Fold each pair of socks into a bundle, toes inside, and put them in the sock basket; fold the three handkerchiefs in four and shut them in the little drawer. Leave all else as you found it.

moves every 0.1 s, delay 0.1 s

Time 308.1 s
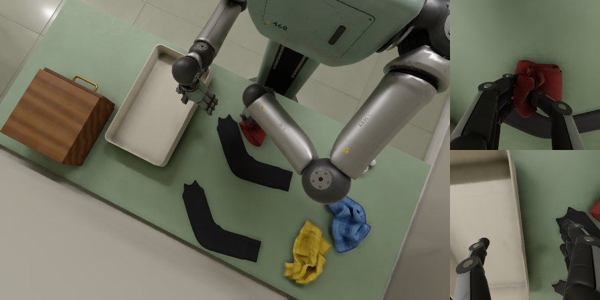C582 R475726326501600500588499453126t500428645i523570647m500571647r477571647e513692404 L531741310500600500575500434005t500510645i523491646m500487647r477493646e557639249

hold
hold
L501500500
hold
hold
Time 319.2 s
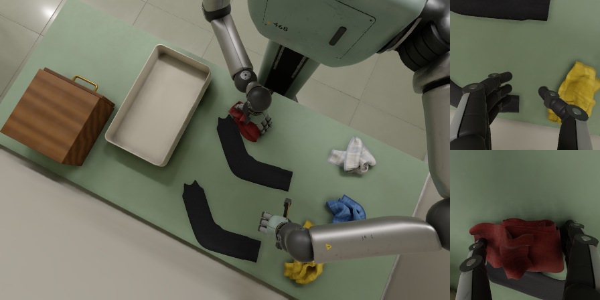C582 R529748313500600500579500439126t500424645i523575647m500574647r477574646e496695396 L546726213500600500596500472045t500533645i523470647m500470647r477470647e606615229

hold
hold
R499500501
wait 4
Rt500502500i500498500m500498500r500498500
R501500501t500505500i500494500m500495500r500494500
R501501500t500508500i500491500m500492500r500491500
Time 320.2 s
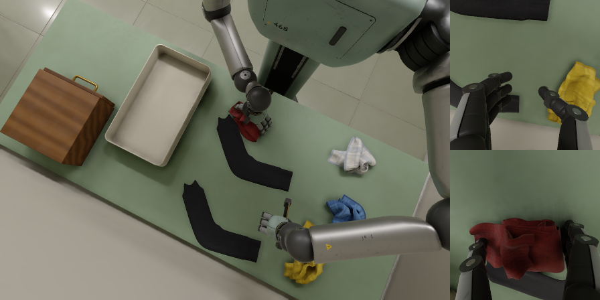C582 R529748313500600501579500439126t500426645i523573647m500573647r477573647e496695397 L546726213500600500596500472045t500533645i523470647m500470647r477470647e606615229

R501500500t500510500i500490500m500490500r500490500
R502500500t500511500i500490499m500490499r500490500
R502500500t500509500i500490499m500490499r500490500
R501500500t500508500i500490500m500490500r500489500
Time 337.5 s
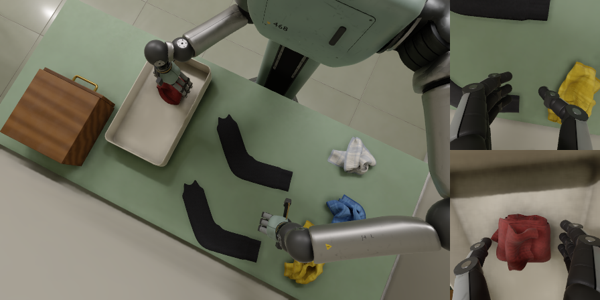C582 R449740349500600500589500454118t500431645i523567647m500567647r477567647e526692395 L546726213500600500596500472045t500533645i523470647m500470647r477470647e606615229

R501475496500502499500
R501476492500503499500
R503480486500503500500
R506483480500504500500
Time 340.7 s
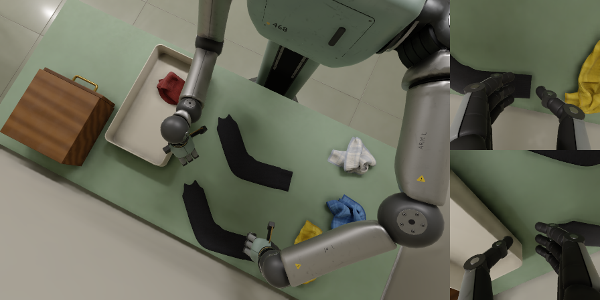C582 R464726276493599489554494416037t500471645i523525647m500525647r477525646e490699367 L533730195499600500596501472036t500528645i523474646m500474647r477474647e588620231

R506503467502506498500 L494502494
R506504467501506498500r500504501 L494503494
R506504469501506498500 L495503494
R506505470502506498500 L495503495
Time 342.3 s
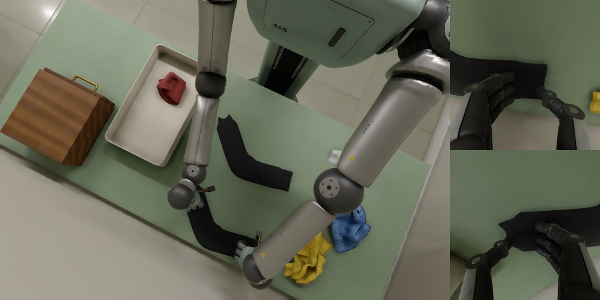C582 R470744238501600499532499405036t500472645i523526647m500526647r477526647e492687326 L525744186499600500596501472036t500528645i523474646m500474647r477474647e564638245

R500499501
hold
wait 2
R500501501 L502500503
R500504501 L502503504
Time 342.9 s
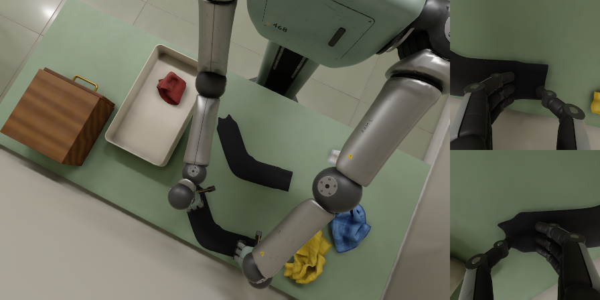C582 R470744238501600498532498405036t500472645i523526647m500526647r477526647e492687326 L525745186499600500596501472036t500528645i523474646m500474647r477474647e563639245

R500505501 L502505504
R500504501 L503504504
R500504501 L502504504
R501504501 L502504504
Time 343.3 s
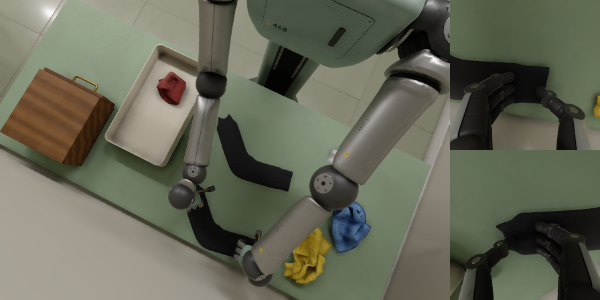C582 R469747238501600498532498405036t500472645i523526647m500526647r477526647e492687326 L525747186499600500596501472036t500528645i523474646m500474647r477474647e562641247

L502502504
Rm500501500
Rt500499500
hold
Rt500501500i500498500m500499500r500499500 Lt500499500i500501500m500502500r500502500
R501502501t500504500i500495500m500495500r500495500 L500501503t500495500i500505500m500505500r500505500
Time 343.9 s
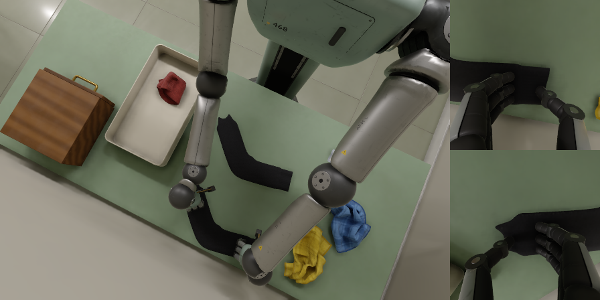C582 R469747238501600498531498405036t500472645i523526647m500526646r477526646e493686326 L525748186499600500596501472036t500528645i523474646m500474647r477474647e562642247

R501502499 L499501503
R501502498t500504500i500495500 L498500504i500505500m500505500r500505500
R502502498t500504500i500495500m500496500r500496500 L498500504t500496500i500505500m500505500r500505500
R502502499t500504500i500496500m500496500r500496500 L498500504t500496500i500504500m500505500r500505500
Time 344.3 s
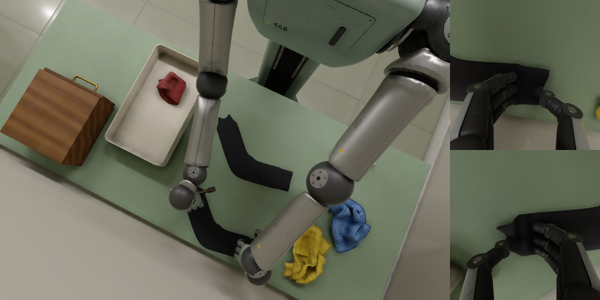C582 R470747237501600498532498405029t500475645i523521646m500521646r477522646e493686325 L525748186499600500596501472027t500524645i523478646m500479647r477479647e561643248

R501502499t500504500i500496500m500496500r500496500 L499500504t500496500i500504500m500505500r500505500
R501501498t500504500i500496500m500496500r500496500 L499500504t500496500i500504500m500505500r500505500
R501501498t500504500i500496500m500496500r500496500 L498500504t500496500i500504500m500505500r500505500
R501502498t500504501i500496501m500496501r500496501 L498500504t500496500i500504500m500505500r500505500
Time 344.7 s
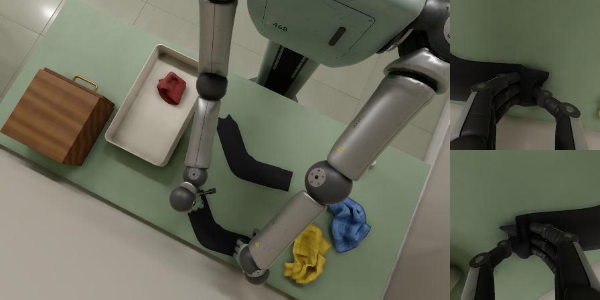C582 R470747236501600498531498405020t500479644i523516646m500516646r477517646e493685324 L523748187499600500596501472018t500520644i523483646m500484647r477484647e560643249

R501501498t500504501i500496501m500497501r500497501 L498500504t500496500i500504500m500505500r500505500
R501501499t500504501i500496501m500496501r500496501 L498500504t500496501i500504501m500505500r500505500
R501502499t500505500i500495500m500495500r500495500 L499500504t500496501i500504501m500505500r500505500
R501502499t500505500i500494500m500495500r500495500 Lt500496500i500504500m500505500r500505500
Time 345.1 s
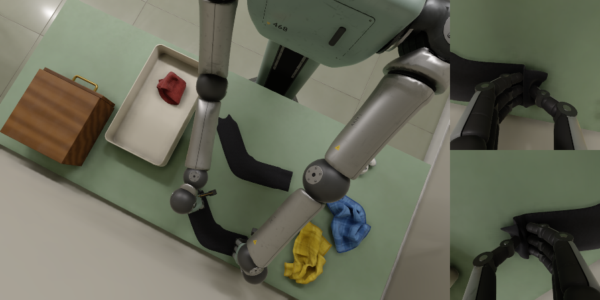C582 R471747234501600498532498405010t500484645i523511647m500511647r477512647e493684323 L522748187499600500596501472008t500516644i523488646m500490647r477490647e559644250

Rt500505500i500494500m500495500r500495500 Lt500495500i500505500m500505500r500505500
Rt500505500i500495500m500495500r500495500 Lt500495500i500506500m500505500r500506500
Rt500505500i500495500m500495500r500495500 Lt500495500i500505500m500506500r500506500
Rt500506500i500495500m500494500r500495500 Lt500499500i500506500m500507499
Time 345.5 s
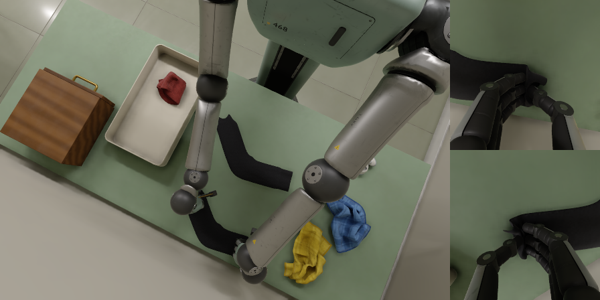C582 R471747234501600498532498405001t500488645i523505647m500507647r477507647e493684322 L522748187499600500596501472001t500512645i523493647m500493648r477495647e559644250

Rt500502499i500499500m500498499r500499500 Lt500494497i500503498m500506497r500503498
Rt500514494i500494497m500491496r500494497 Lt500482492i500508496m500512495r500508496
Rt500524487i500489494m500485493r500489494 Lt500473485i500512493m500517491r500513493
Rt500530482i500485492m500481491r500485492 L502501503t500471483i500512494m500519491r500512494
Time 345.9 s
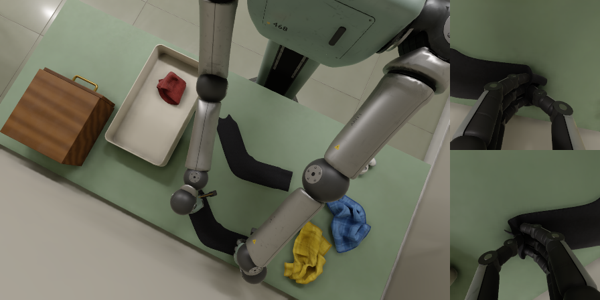C582 R471747234501600498532498405000t500489646i523501646m500507648r477503646e493684322 L521748187499600500596501472000t500512645i523499645m500494648r477501645e559644250

Ri500489494r500489494
Ri500494497r500494497
Ri500498499 Li500504498
R501499502 L502498503
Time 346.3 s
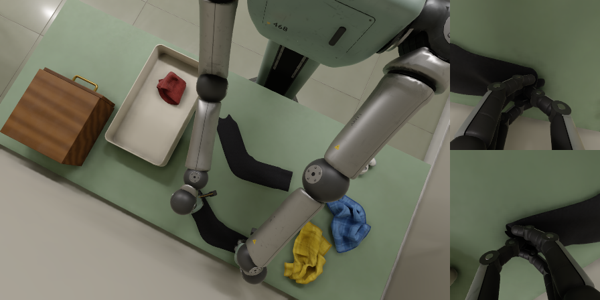C582 R471747234501600498532498405000t500491645i523488640m500508647r477493642e493684322 L521748187499600500596501472000t500508644i523507642m500491648r477511641e559644250

R501495502 L502493504r500501499
R502488503 L502487505
R503482504 L503481507t500478486m500524489e509483487
R505479506 L504478510t500481488r500502499
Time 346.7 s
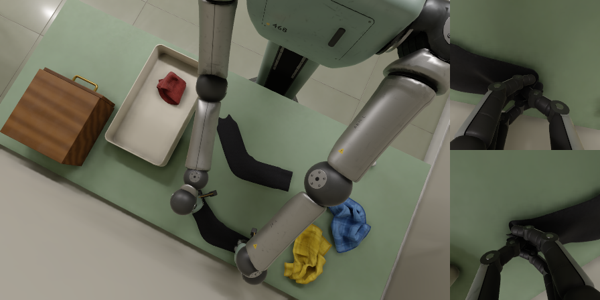C582 R471745234501600498532498405000t500493645i523488640m500510648r477493642e493685323 L521746188499600500596501472000t500502642i523507642m500489650r477511641e560640248

R506479508t500525484 L505477512
R507480510 L506478513
R508481512 L506479516501500500500i500503498
R509482515m500476490 L507481519
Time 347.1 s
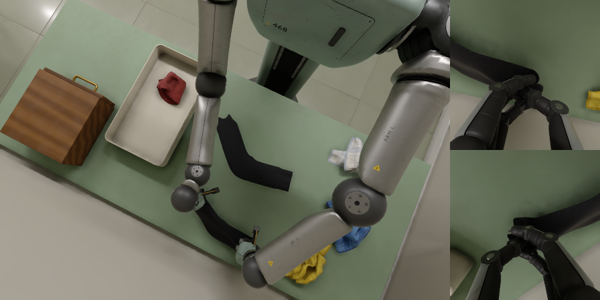C582 R474736237501600498532498405000t500495644i523488640m500511649r477493642e492686326 L523736191499600499596501472000t500502641i523508641m500489650r477511641e572630238

R510483518 L508483521
R511486520 L509486522
R511490521 L510489522
R511493521t500519487m500473488e496506513 L510493522
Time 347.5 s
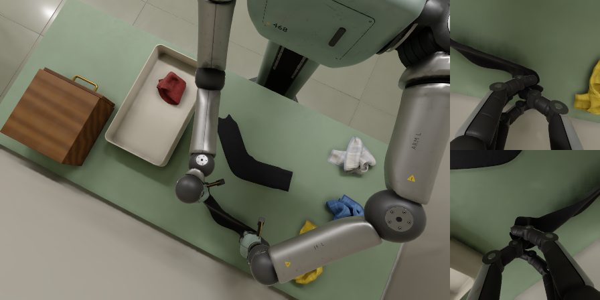C582 R478729244500600498532498405000t500499642i523488640m500514650r477490640e491690333 L526729200499600500596501472000t500501641i523509640m500488650r477513640e585624233

R510497520r500499500 L509497521
R510499520 L509499521
R510500521 L510500522
R511500522 L510500522
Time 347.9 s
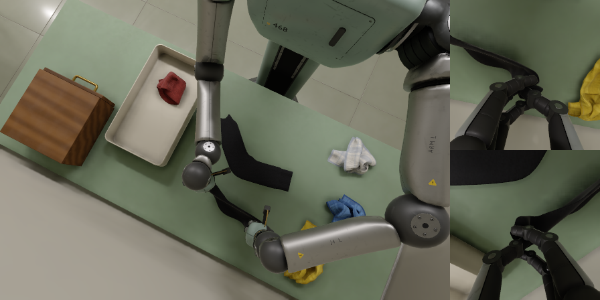C582 R483727253500600498532498405000t500500642i523488640m500514650r477489640e490693340 L530727209499600500596501472000t500501641i523510640m500488650r477513640e594623231

R511500524 L510499523
R511499523 L510499523i500501500
R511500523 L510500523500501500500
R511500524500501500500 L511501523
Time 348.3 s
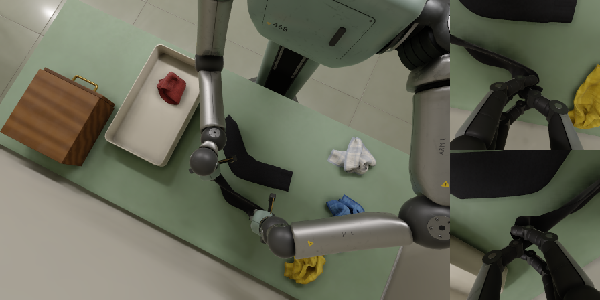C582 R488727262500600498532498405000t500500642i523488640m500514650r477489640e490696349 L535727218499600500596501472000t500501641i523510640m500488650r477513640e601624230

R511500524 L511500523
R510500523 L510500523
R511500523 L510500523e509499500
R510500523 L511500522
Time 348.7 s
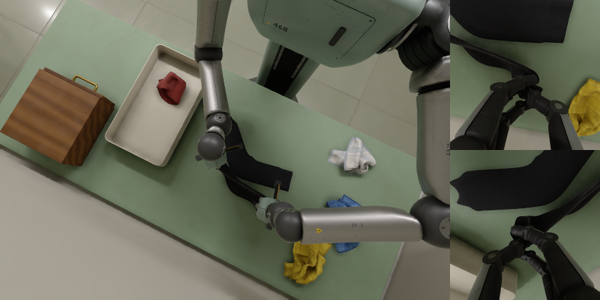C582 R493728272500600498531498405000t500500642i523488640m500514650r477489640e489698359 L539728228498600500596501471000t500501641i523510640m500488650r477513640e606625230

R510500522 L511500521
R510501522 L510501521
R510501521 L509501521501501500500
R510504521 L510503521
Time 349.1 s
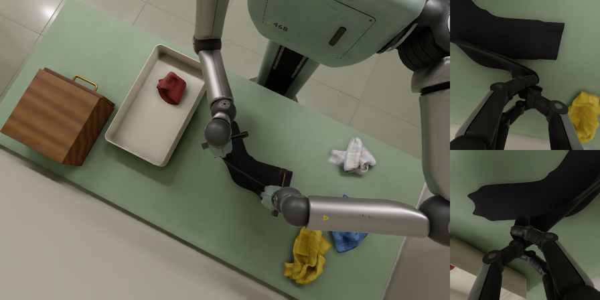C582 R497728282500600498531498405000t500500642i523488640m500514650r477489640e488698367 L544728237498600500596501471000t500501641i523510640m500488650r477513640e611625230

R510507521500501499500e497499517 L511507521500500500500
R509511520 L510511520
R509514519 L510514519
R508516518 L509516517
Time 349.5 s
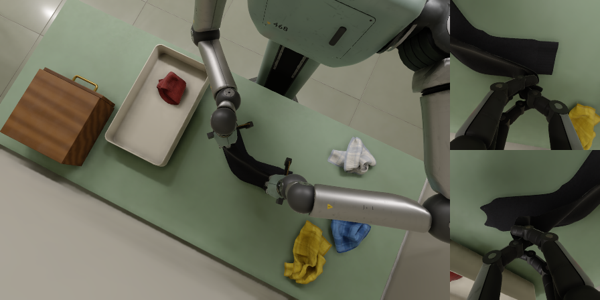C582 R502731291501600498530498405000t500500642i523488640m500514650r477489640e486698376 L549731246498600500595502470000t500501641i523510640m500488650r477513640e614628231

R506516515 L508517514
R504517513 L508517511e501508502
R503517511 L507518508
R502515509 L505516506
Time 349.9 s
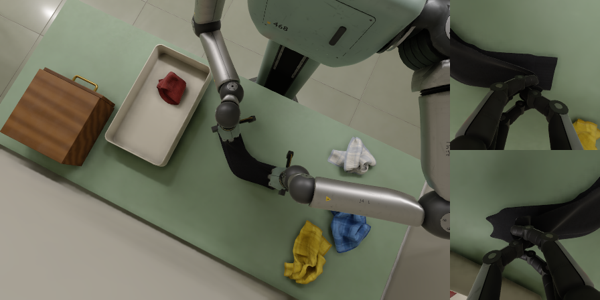C582 R505739297501600498530498405000t500500642i523488640m500514650r477489640e487697384 L552739252499600501595502470000t500501641i523510640m500488650r477513640e615633232

R500512506 L505513505
R500507504 L503508503
hold
R500500501 Lm500526488
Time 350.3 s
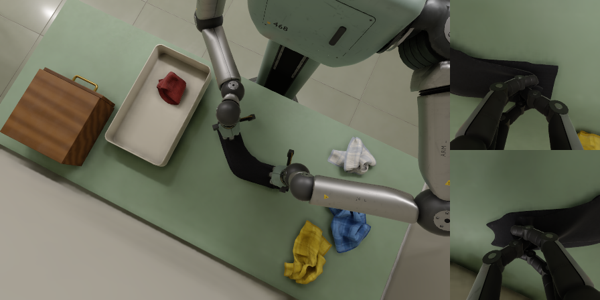C582 R505744300501600498530498405000t500500642i523488640m500514650r477489640e489697388 L554745254499600501595502470000t500501641i523510640m500488650r477513640e616636233

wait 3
Rt500518488i500500501m500474488r500501500 Lt500483490m500525489r500499501
Rt500505495i500512504m500485492r500511503 Lt500495496i500489503m500513493r500488504
Rt500483502i500524506m500505497r500524506 Lt500517502i500471506m500493497r500469507
Rt500474504i500536506m500516497r500535506 Lt500530504i500468506m500484497r500466506
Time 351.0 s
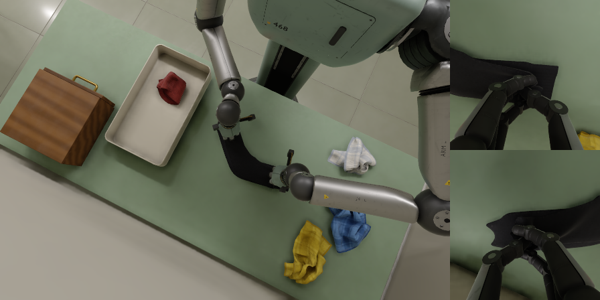C582 R505744300501600498530498405000t500499641i523493642m500514649r477495642e489697388 L554745254498600501595502470000t500501641i523505642m500487650r477507642e616636233

Rt500469505m500517498 Lt500532504i500469503m500484497r500468503
Rt500477502i500519501m500514499r500519501 Lt500523502m500485499r500481501
Rt500487500i500513500r500512500 Lt500511501m500492500r500489500
Rm500502500r500507500 Lr500495500
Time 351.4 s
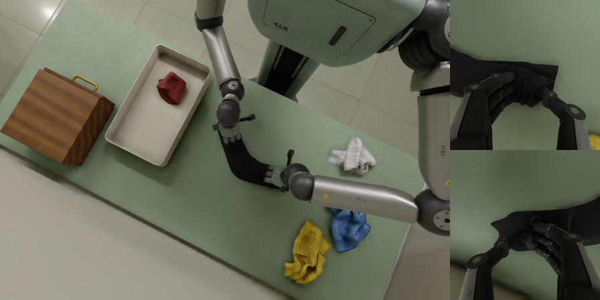C582 R505744300501600498530498405042t500471645i523524646m500530647r477526646e489697388 L554745254498600501595502470042t500531645i523471646m500471646r477472647e616636233

Rt500498500 Lm500499500
hold
hold
R500500502 L501499500
R500500504
